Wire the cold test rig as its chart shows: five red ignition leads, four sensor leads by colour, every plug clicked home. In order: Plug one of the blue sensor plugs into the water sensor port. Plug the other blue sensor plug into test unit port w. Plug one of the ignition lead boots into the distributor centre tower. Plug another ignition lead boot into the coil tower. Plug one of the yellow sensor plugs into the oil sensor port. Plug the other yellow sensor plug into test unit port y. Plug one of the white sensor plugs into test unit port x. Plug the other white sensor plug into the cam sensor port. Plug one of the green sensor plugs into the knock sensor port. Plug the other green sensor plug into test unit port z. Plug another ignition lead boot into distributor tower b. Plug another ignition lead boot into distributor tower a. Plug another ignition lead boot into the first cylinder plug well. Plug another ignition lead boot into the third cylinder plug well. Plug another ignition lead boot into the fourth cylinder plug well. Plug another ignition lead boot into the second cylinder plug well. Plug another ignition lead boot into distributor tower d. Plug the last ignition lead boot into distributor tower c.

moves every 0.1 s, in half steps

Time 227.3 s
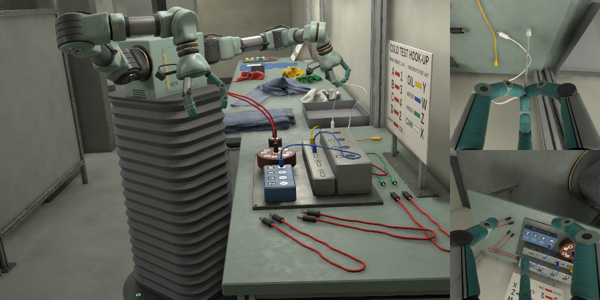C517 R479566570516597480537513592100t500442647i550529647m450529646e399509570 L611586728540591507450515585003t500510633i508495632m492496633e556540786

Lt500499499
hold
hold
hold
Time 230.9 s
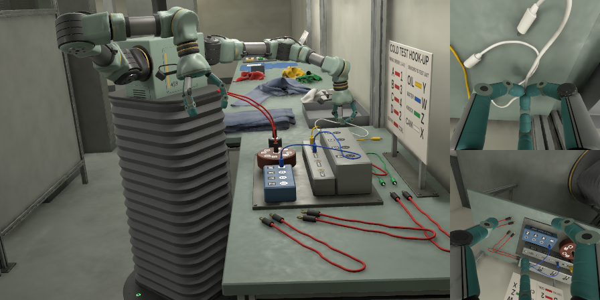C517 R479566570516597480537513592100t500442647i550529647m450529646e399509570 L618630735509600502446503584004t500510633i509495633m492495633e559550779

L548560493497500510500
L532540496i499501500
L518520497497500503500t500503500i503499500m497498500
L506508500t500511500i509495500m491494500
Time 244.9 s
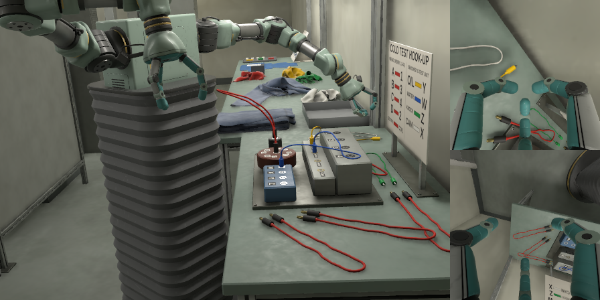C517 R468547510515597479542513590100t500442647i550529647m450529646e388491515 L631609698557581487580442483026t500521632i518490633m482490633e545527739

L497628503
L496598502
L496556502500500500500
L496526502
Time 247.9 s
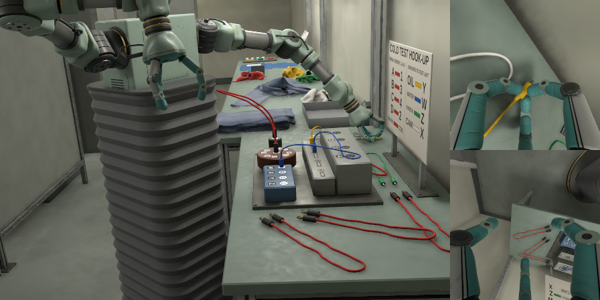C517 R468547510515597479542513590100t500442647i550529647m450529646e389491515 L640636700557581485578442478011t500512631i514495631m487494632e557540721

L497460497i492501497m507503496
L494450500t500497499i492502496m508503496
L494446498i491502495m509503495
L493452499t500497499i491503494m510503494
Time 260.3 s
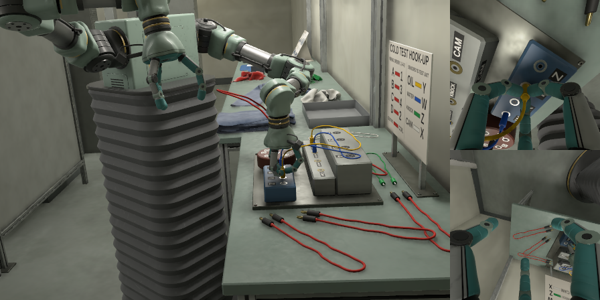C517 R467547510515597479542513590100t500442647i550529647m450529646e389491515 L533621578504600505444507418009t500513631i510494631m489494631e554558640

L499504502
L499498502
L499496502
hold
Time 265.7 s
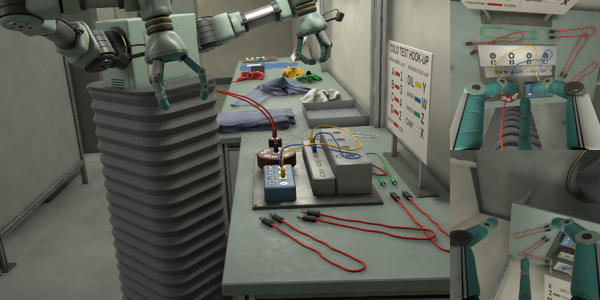C517 R470547510516597479541513591100t500442647i550529647m450529646e391491514 L569547616521597486542478412022t500519632i516490633m483491632e565503693

B498500552
B498500563
B499500566
B499500562
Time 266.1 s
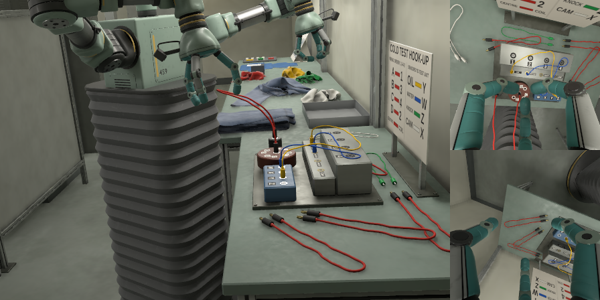C517 R491547519519597482525513596100t500442647i550529647m450529646e412490509 L571547639523597490556478420022t500519632i516490633m483491632e555503714

B499500551
B499500535
hold
hold
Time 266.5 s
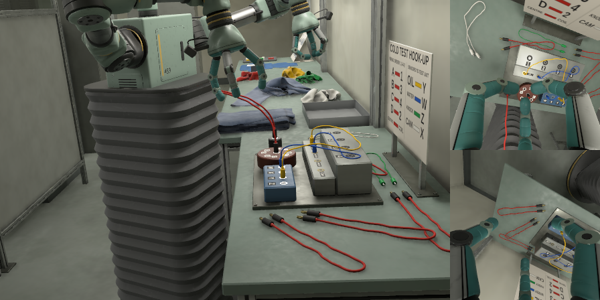C517 R504547526520597484515513598100t500442647i550529647m450529646e426490508 L571547654524597492564478427022t500519632i516490633m483491632e547503727

hold
hold
hold
hold
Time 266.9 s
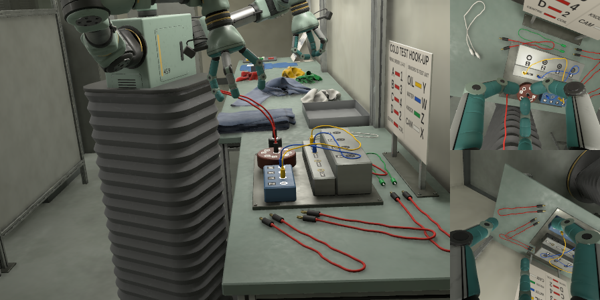C517 R503547525521597484515513598100t500442647i550529647m450529646e426490508 L571547653524597492564478426022t500519632i516490633m483491632e547503727

L497494503t500501500i501500500m500499500
L497480503499494502500t500507500i506497500m494496500
L498464506496486502500
L501448514493468505500
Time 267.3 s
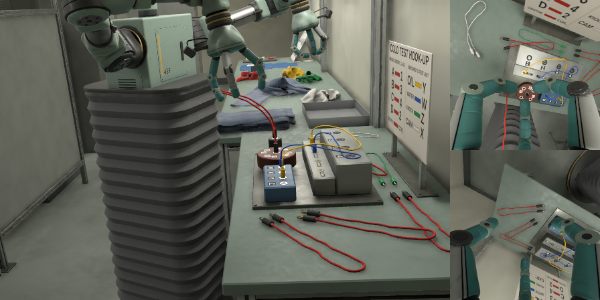C517 R503547526521597484515513598100t500442647i550529647m450529646e426490508 L571545654524597492566478428031t500524632i520488633m480488632e547501727

L503440524489450507500
L507442532487436510500
L507450538485430511500
L508460543487430512500
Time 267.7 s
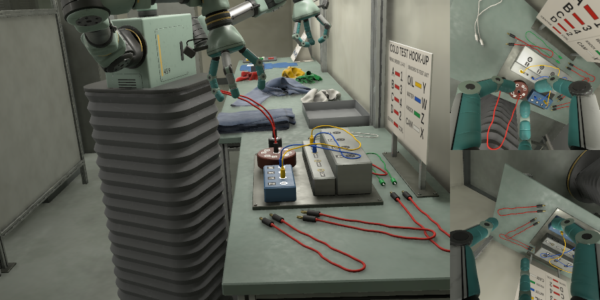C517 R503547526521597484515513598100t500442647i550529647m450529646e426490508 L572536658522597493585477453035t500526632i522487633m478487632e544495729

L510468547488430511500
L510476550488428511500
L511482552489428509500
L511488552489428509500
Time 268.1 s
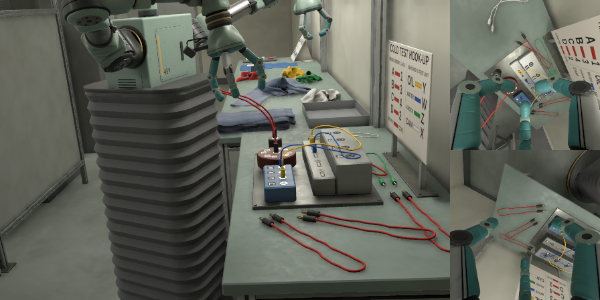C517 R503547526521597484515513598100t500442647i550529647m450529646e426491508 L574532664519598494597480486035t500526632i522487633m477487632e540492733

L512494554489428509500
L512500554489428509500
L510506556489428509500
L510512556492430509500
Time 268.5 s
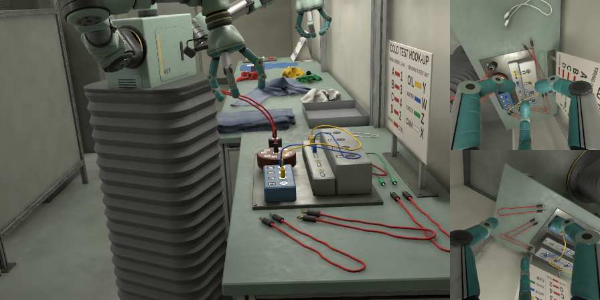C517 R503547526521597484515513598100t500442647i550529647m450529646e426491508 L576532674515599495594487532035t500526632i522487633m477487632e537492739

L512516554492430509500
L513522556494430508500
L513528556494428508500
L510536556494428508500
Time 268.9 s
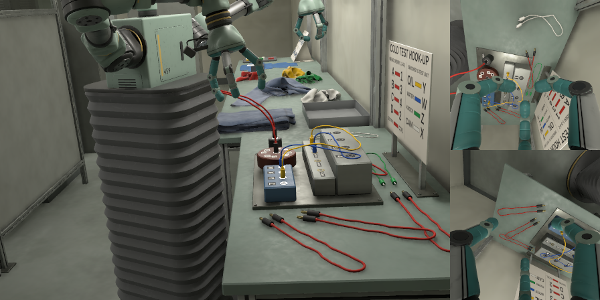C517 R503547526521597484515513598100t500442647i550529647m450529646e426491508 L578536683512599496575493566035t500526632i522487633m477487632e534494743

L510540556494428508500
L510546556494430508500
L512552554495430509500
L510562553496430507500e490524521
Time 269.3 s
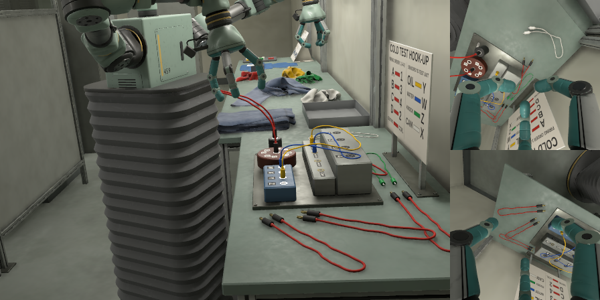C517 R503547526521597484515513598100t500442647i550529647m450529646e426491508 L580542691510599496548498588035t500526632i522487633m477487632e531499748

L510568550496430507500
L510576550498432506500
L510584547498434506500e499548517
L508592546498434506500
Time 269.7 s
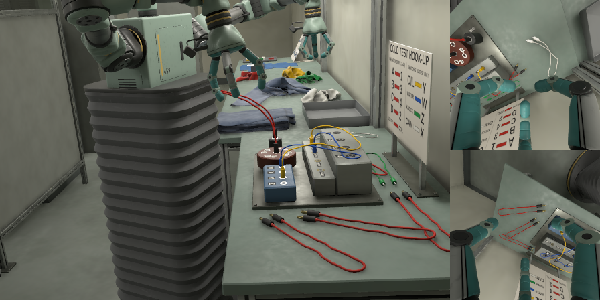C517 R503547526521597484515513598100t500442647i550529647m450529646e426490508 L582555700506600498506502600035t500526632i522487633m477487632e530504752

L508600543498436506500
L508608541499438504500
L507618538500440506500
L506626534500444506500
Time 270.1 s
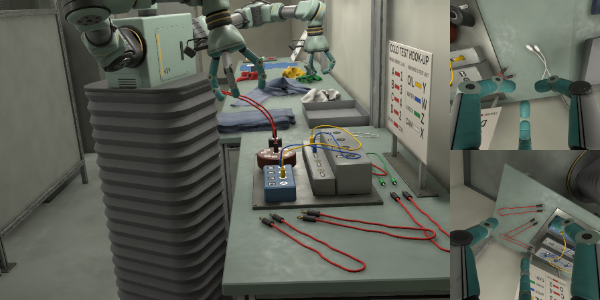C517 R503547526521597484515513598100t500442647i550529647m450529646e426490508 L584573707503600499471502596035t500526632i522487633m477487632e529512755

L505632531500446503500
L504638527500450503500e514546493
L503644521500454503500
L500650516500460503500
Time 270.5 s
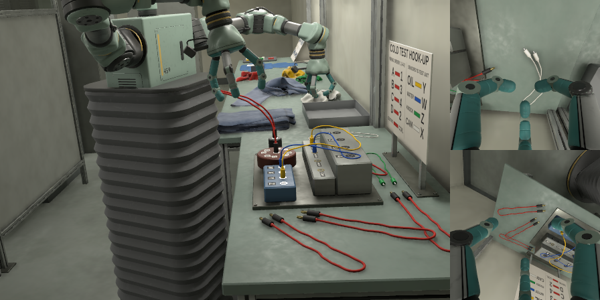C517 R503547526521597484515513598100t500442647i550529647m450529646e426490508 L585592711501600500447501585035t500526632i522487633m477487632e530519754

L499648510500468500500
L498628506500480500500
L497598503
L499558502
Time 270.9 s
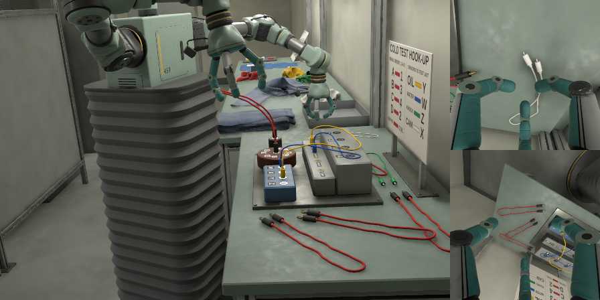C517 R503547526520597484515513598100t500442647i550529647m450529646e426490508 L585616713499600500433500575035t500526632i522487633m477487632e535525750

L497526500
L497506500
hold
hold
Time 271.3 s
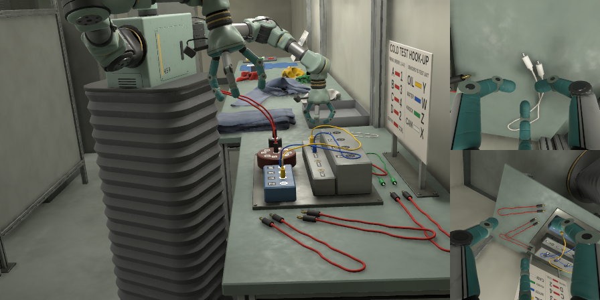C517 R503547526521597484515513598100t500442647i550529647m450529646e426490508 L585621713500600500433500574035t500526632i522487633m477487632e536526749

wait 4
L496496499
hold
hold
L498496499
hold
hold
L487512497
L475528492500502500500
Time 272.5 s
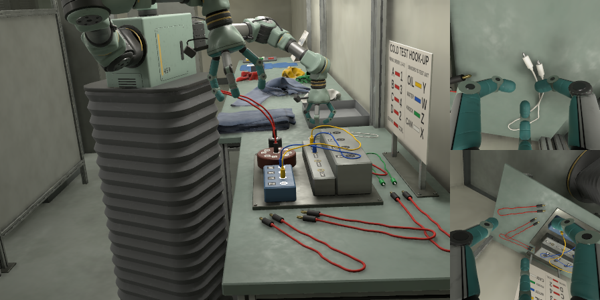C517 R503547526520597484515513598100t500442647i550529647m450529646e426490508 L585621713500600500433500574035t500526632i522487633m477487632e536526749

L465544492500506500500
L462548489
L464550490500508500500
L465548489
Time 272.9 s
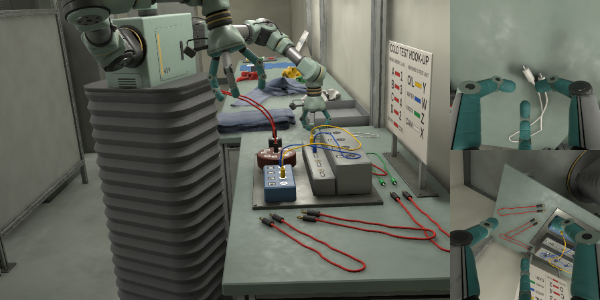C517 R503547526521597484515513598100t500442647i550529647m450529646e426490508 L580629711500600500435500576035t500526632i522487633m477487632e536529748

L474546491
L484542494500502497500
L493534499
L496526502t500495500i496502499m503502500
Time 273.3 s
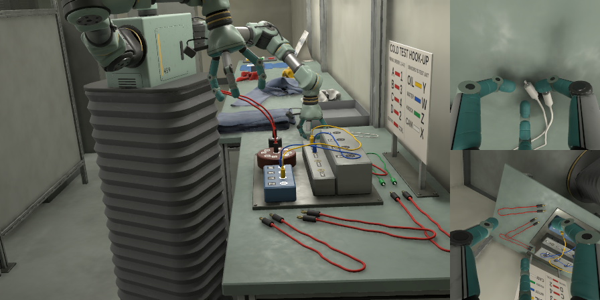C517 R503547526521597484515513598100t500442647i550529647m450529646e426490508 L577637710500600500437500578035t500526632i522487633m477487632e537532747

L496514502500500500500t500487500i489506499m510506500
L493506505i489506500
L492502506t500490500i491505500m510506500
L491500508t500503499i500501498m501501498
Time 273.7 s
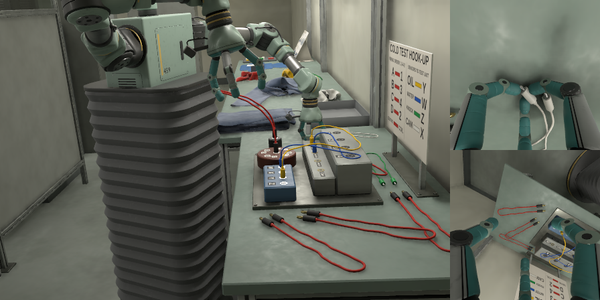C517 R503547526521597484515513598100t500442647i550529647m450529646e426490508 L577639710500600500437500577016t500515633i512492633m485490633e537533746

L492502506t500500496i497503494m505504494
L493500505t500496494i493506491m509507491
L497488503i493505494m507506493
L493476499t500492496i493505497m506506497
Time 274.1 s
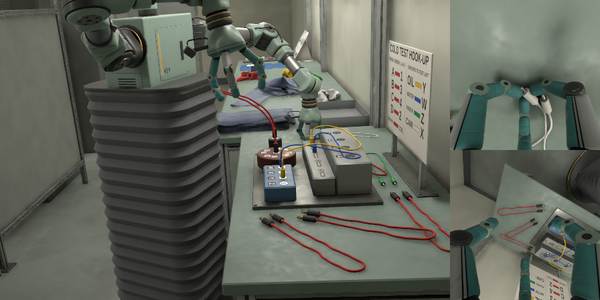C517 R503547526520597484515513598100t500442647i550529647m450529646e426490508 L576639711500600500437500578012t500517630i510494628m489493628e536533747

L475472486500502500500t500494498i498503501m501503501
L450474473m501504501
L430482462500504500500i499504499m501504499
L421488457500504500500t500492496i496506497m503506497
